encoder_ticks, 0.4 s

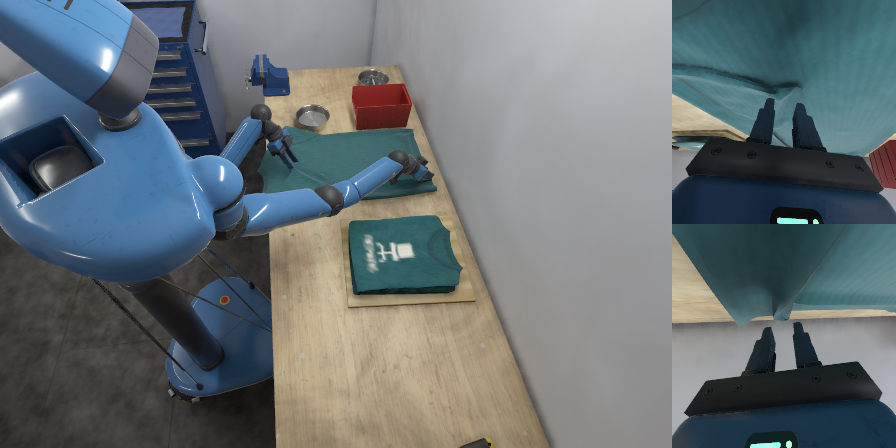R joints 5 53 38 -11 -43 15, 871 -309 933, 73 -19 -66, 25 97 0, 28. L joints -3 17 111 28 -111 -51, 537 94 930, 19 -45 -87, 92 39 0, 28. Torso joints 636. Base. Camera -117 -746 1991, 43 39 -81, 70 -71 3
2101,2652,2480,1921,1556,2214,28,2016,2236,3306,2371,788,1473,28,636,0,0,2048

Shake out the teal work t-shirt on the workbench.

2110,2578,2772,1960,1319,2159,28,1996,2190,3433,2371,790,1607,28,636,0,0,2048
